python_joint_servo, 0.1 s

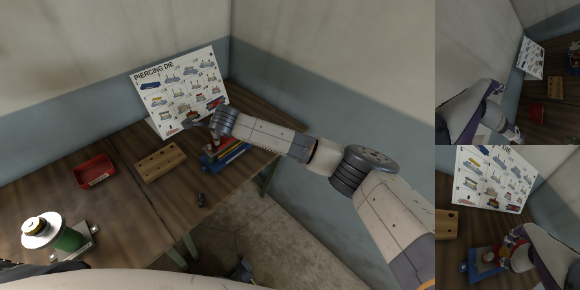R joints 65 8 -81 86 30 -76 68, 584 87 988, 2 2 -100, 98 18 2, 19, tips 15 30 124, 24 63 125, 6 65 126, -9 41 58, -21 40 52. L joints -1 86 58 103 92 -110 11, 358 515 1380, 0 0 -100, -100 0 0, 96, tips 15 12 123, 21 -106 124, 4 -106 125, -13 -107 122, -28 -104 102. Torso joints 812. Base. Head 9 51. Camera 125 12 1518, 63 10 -77, 15 -99 0
right.servo_j([1.135, 0.147, -1.410, 1.497, 0.532, -1.328, 1.182])
right.gripper.move(0.019)
right.move_thumb(0.015, 0.030, 0.124)
right.move_index(0.024, 0.063, 0.125)
right.move_middle(0.006, 0.065, 0.126)
right.move_ring(-0.009, 0.041, 0.058)
right.move_little(-0.021, 0.040, 0.052)
left.servo_j([-0.011, 1.508, 1.004, 1.798, 1.600, -1.919, 0.184])
left.gripper.move(0.096)
left.move_thumb(0.015, 0.012, 0.123)
left.move_index(0.021, -0.106, 0.124)
left.move_middle(0.004, -0.106, 0.125)
left.move_ring(-0.013, -0.107, 0.122)
left.move_little(-0.028, -0.104, 0.102)
torso.move(0.812)
base.move(0.000, 0.000, 0.000)
head.move(0.156, 0.883)

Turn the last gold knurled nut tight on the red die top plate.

right.servo_j([1.114, 0.079, -1.390, 1.456, 0.452, -1.496, 1.380])
right.gripper.move(0.004)
right.move_thumb(0.016, 0.045, 0.120)
right.move_index(0.023, 0.057, 0.123)
right.move_middle(0.006, 0.056, 0.123)
right.move_ring(-0.010, 0.042, 0.057)
right.move_little(-0.021, 0.041, 0.051)
left.servo_j([-0.012, 1.509, 1.003, 1.801, 1.601, -1.918, 0.188])
